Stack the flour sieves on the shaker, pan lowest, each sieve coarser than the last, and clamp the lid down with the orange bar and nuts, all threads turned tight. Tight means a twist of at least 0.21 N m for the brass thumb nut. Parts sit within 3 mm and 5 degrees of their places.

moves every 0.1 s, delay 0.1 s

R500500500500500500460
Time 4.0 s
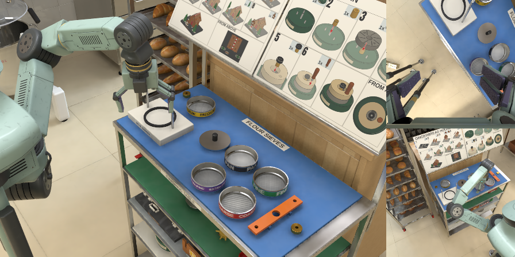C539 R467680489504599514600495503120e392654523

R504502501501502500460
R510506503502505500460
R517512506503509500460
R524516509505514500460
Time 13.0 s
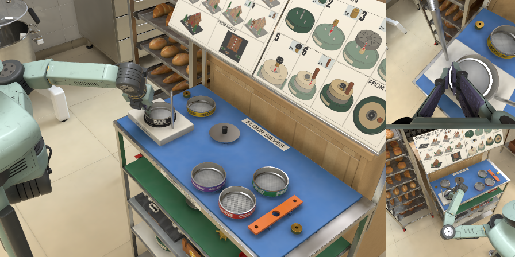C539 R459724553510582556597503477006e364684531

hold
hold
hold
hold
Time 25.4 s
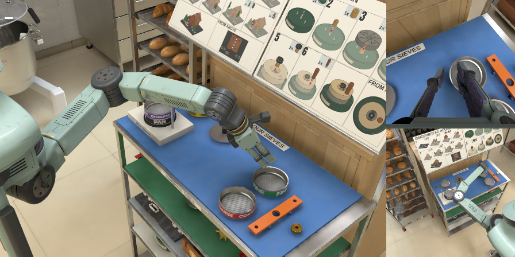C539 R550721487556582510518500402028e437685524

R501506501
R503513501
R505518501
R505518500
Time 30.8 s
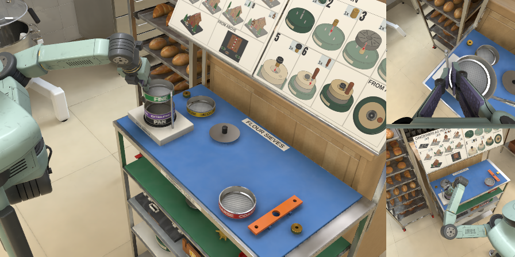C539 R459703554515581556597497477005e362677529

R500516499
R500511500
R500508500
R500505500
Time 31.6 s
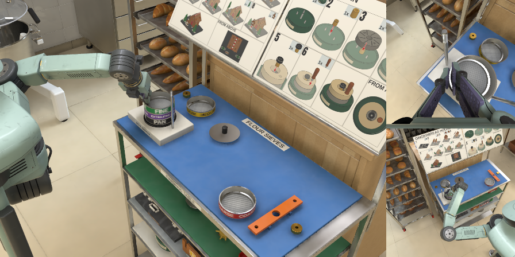C539 R459713553516581556597497477005e361682530

hold
hold
hold
hold
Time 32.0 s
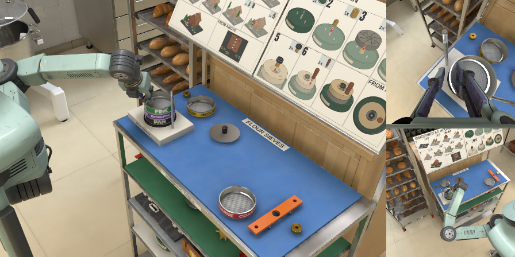C539 R459713553516581556597497477028e361682530

R500498499
R500490497
R502480496500499500500
R515475500499494501500
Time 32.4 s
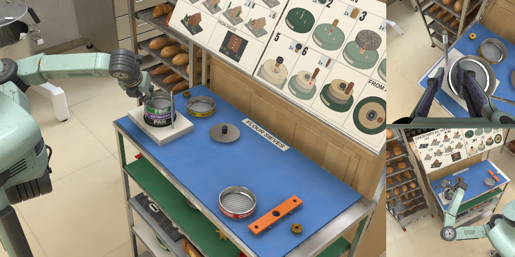C539 R459712553516581556597497477028e361681529

R530477508499489501500
R542486517499486502500e560483508
R544497525499486502500e561491506
R544511528499485501500
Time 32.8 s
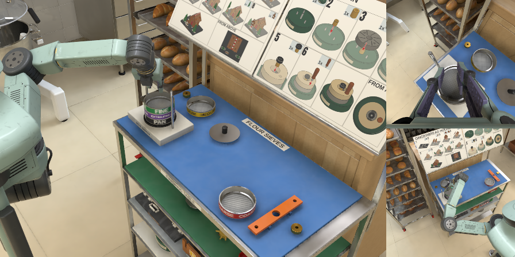C539 R469703556507582557599498490028e377673531

R541523524500486501500
R537532514501488500500
R533537504502489500500
R524532498502492500500
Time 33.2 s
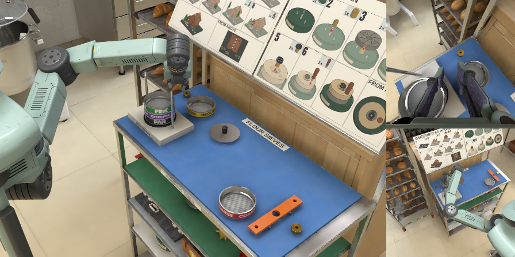C539 R485709565495583555600500508028e401674533

R517524496502495500500
R508513498
hold
R500500500500500500500
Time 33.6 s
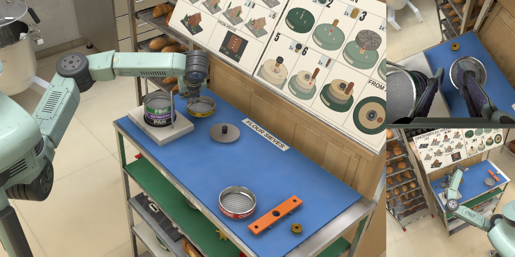C539 R494721565489582556598500519028e411679532

hold
R500500500
R499501501
R499507502
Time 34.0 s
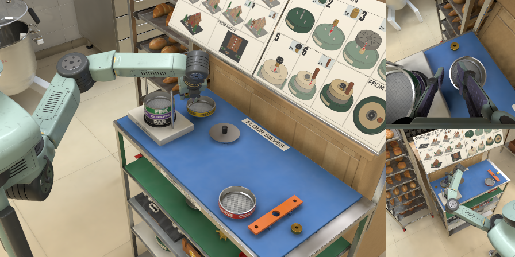C539 R494721565489582556598501519028e411679532

R500513503
R499518504
R499518505
R499517505
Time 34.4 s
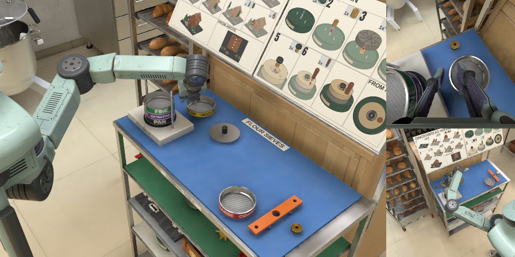C539 R494725566489582556598500519028e411681533

R500514503
R499508502
hold
R500500500
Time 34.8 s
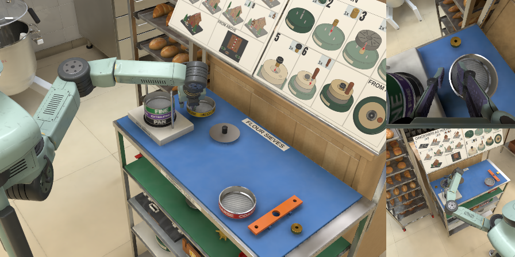C539 R494731567488582556598501519028e410684534

R501500499500500500472
hold
hold
hold
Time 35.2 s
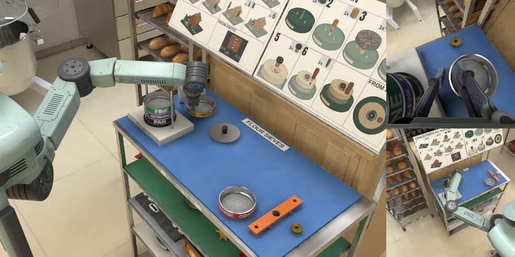C539 R494731567489582556598501519021e410684534

hold
hold
hold
hold
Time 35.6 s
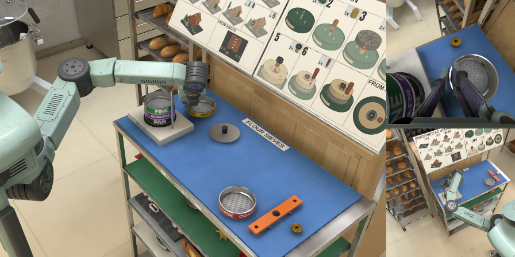C539 R494731567488582556598501519006e410684534

hold
hold
R499490501
R496479502500501499500
R488466504500504499500
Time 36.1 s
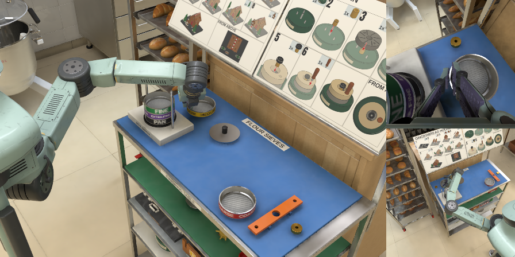C539 R494730568488582556598501519005e410683534

R481459506500506500500
R476455503500508500500
R475455498500509500500
R474455492500510500500
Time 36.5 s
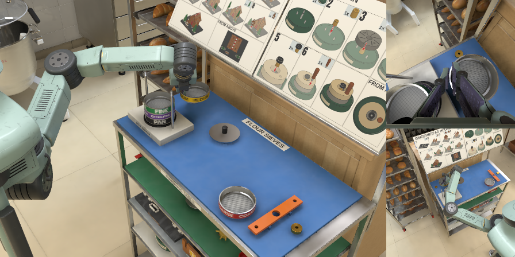C539 R486714569494582557599500511005e401675533

R474457488500510500500e468485495
R471459483500510500500
R469463479500511501500
R466471477500511501500
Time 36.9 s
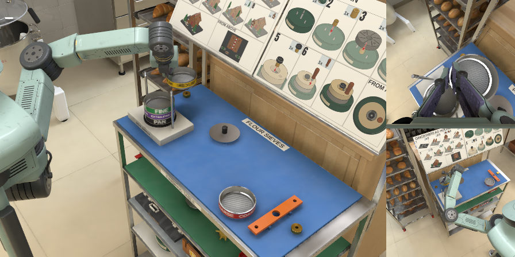C539 R475696564503582558600500496005e386668531

R465479478500511500500
R471488482499509500500
R478494487499507500500
R489499494
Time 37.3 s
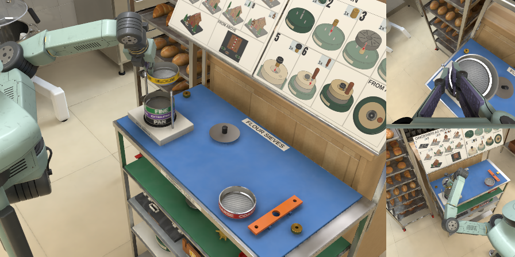C539 R463687556511581557598500481005e369667527

hold
hold
hold
R500511500500500500500
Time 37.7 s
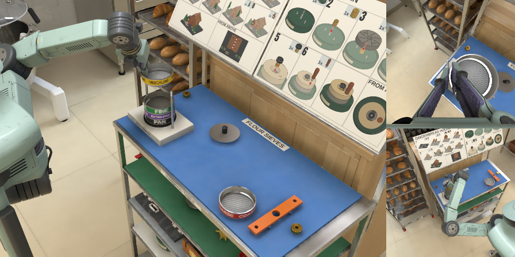C539 R459686553513582556597500477005e366668526

R500524500500500501500
R500537500
R500542500500500501500e496521507
R500534500
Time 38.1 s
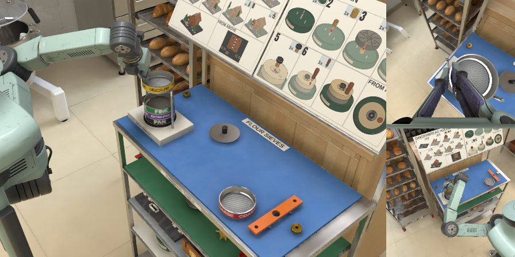C539 R459695553512582556597501477005e365671528

R500523500
R500514499
R500510499
R500506500
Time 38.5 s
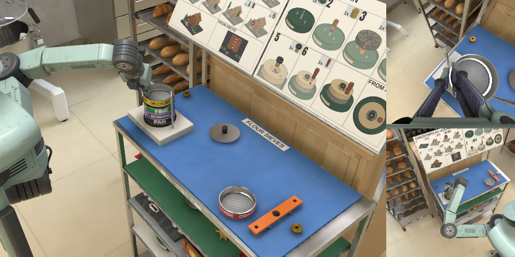C539 R459706553511582556597502477005e364677529

hold
hold
R500500500500500500522
hold
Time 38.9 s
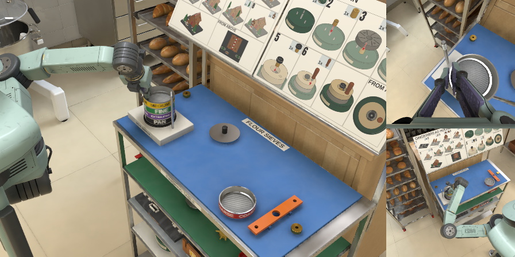C539 R459708553512582556597502477005e364677529

hold
hold
hold
hold
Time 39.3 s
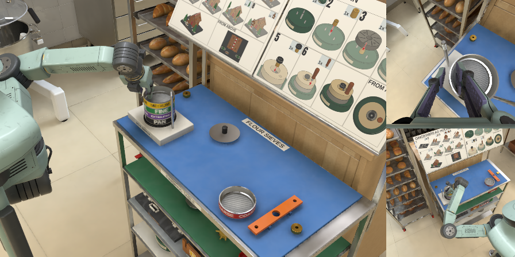C539 R459708553511582556597502477027e364677529

R499495498
R499486495
R501480488500504500500
R506478476500510500500
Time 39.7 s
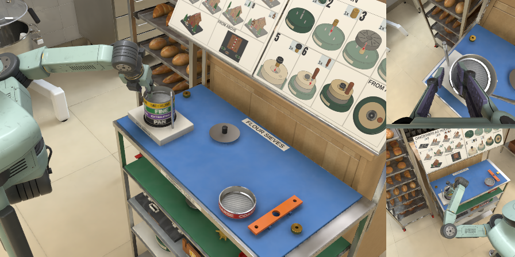C539 R458705552512582556597502477028e364676529

R511482466500514500500
R516489460499517500500
R521497457499518500500
R525503456499518500500
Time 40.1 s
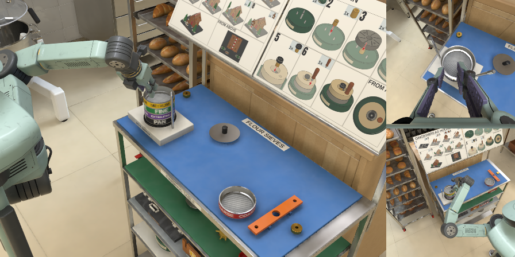C539 R463698539522582553592502460028e365674529

R529507456499517500500
R531509457499517500500e529504508
R533511458500517500500
R534512460500517500500
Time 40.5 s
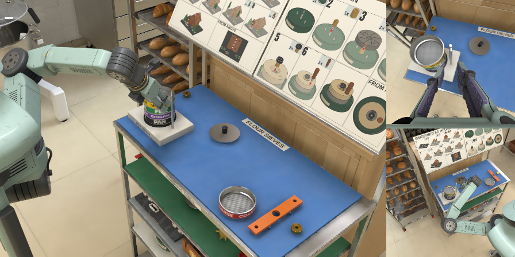C539 R473700524533582546581501441028e375674531

R535512462499516500500
R535513461499516500500
R535514462499517500500
R536514462499517500500
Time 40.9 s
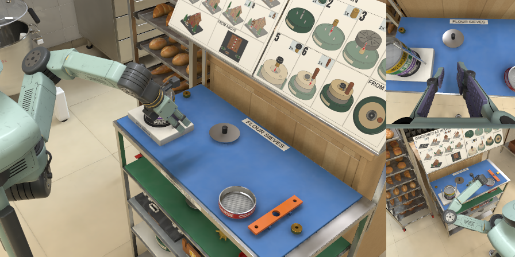C539 R489705505543583536562502422028e390674533

R536514463499516499500
R536514464499516499500e538510498
R536515463499517500500e539513497
R535515464499517500500
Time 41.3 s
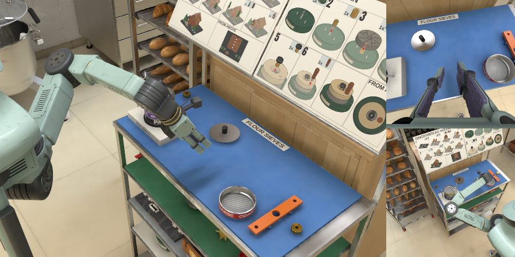C539 R503711491550583526544501410028e406676533

R535516464500518499500
R534516467500517499500
R529514471499515500500
R521510479499511500500
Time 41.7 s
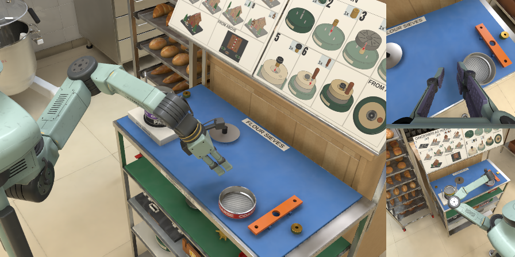C539 R518717476554583512520501402028e422681530

R512506488500507499500
R506503496500503499500
hold
hold
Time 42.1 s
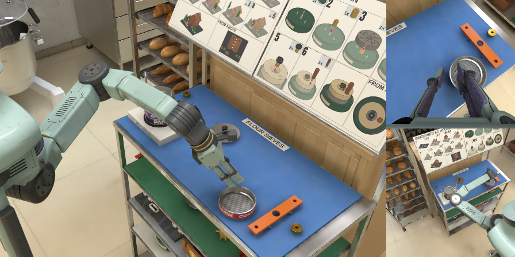C539 R526721468555583504506501400028e428683528

hold
R501506500
R503512500
R504517500
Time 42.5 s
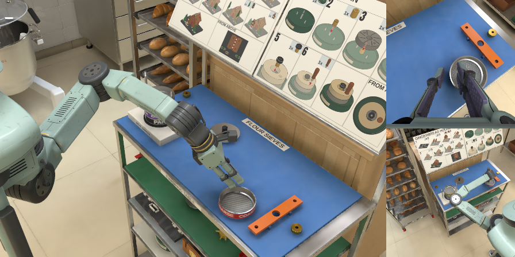C539 R526722468555583504506501400028e428684528

R504519500
R504517500
R503514500
R502507500
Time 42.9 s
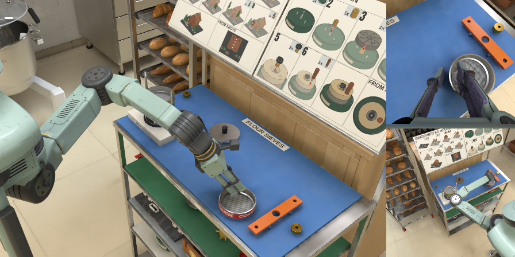C539 R528729468555583504506500400028e429687528

hold
R500500500
R500500501500500500472
hold
R500500500
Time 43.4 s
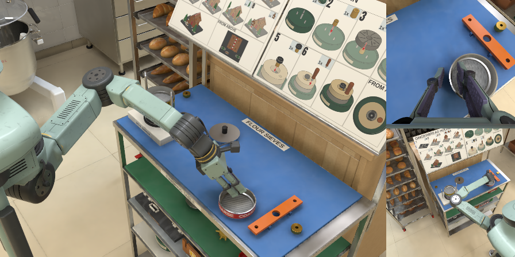C539 R528731468555583504506501400028e430688528

hold
hold
hold
hold
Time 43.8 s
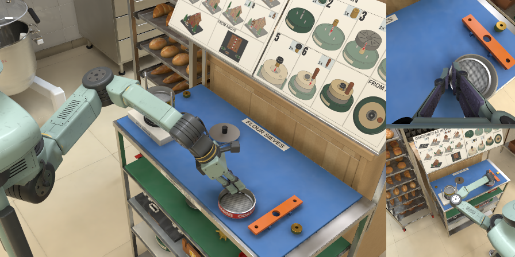C539 R528731468555583504506501400005e430688528

hold
hold
hold
R499489502
R496478505499497500500
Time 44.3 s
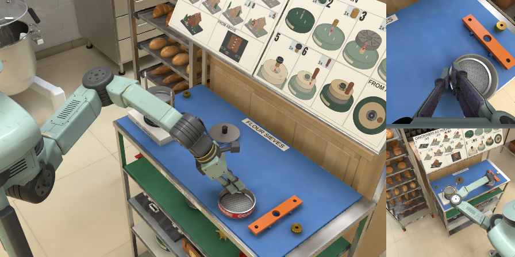C539 R528731468555583504506501400005e430688528

R488468514499491500500
R481463524500486500500
R476463531500484500500
R473464535500483500500
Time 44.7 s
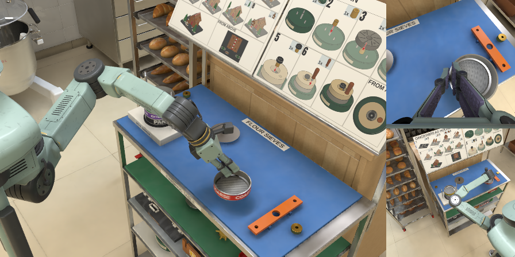C539 R522718475555583511520500402005e425682529

R471467536500483500500
R470470537500483501500
R469471538500483501500e469487503
R470472538500484500500e470490502
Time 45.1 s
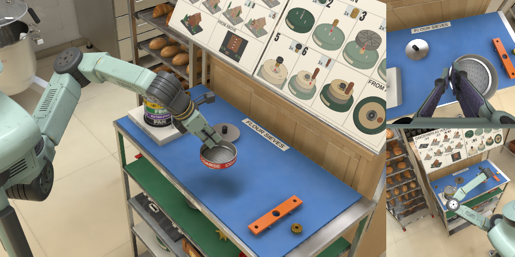C539 R510704490550583524543500410005e412673531

R469473539501485500500e469490501
R469473539501485500500
R468474540500484500500
R468475540500484501500
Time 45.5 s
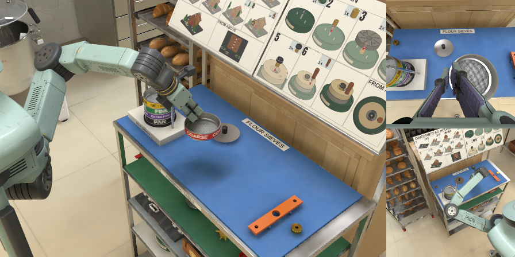C539 R497693506544583535562500421005e398670531

R468477540500484501500
R467478542500484500500
R466481543500483500500
R467486542500483500500e475498496
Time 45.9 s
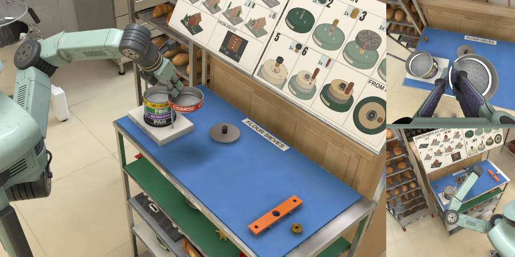C539 R483683523535583543578500437005e385666530

R467492542500483500500e476501497
R466498543500483500500e476503497
R466506542501482500500e476504497
R469512539501482500500e479507498
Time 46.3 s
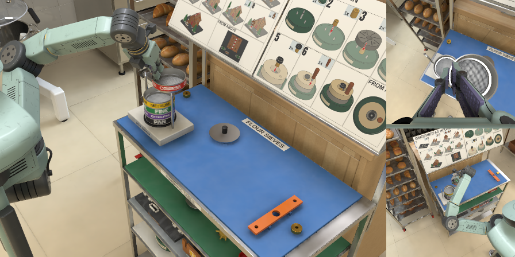C539 R468681541523583550591500459005e375666528

R477513530500486500500e485505498
R484511521500490500500e490504499
R492505510
hold
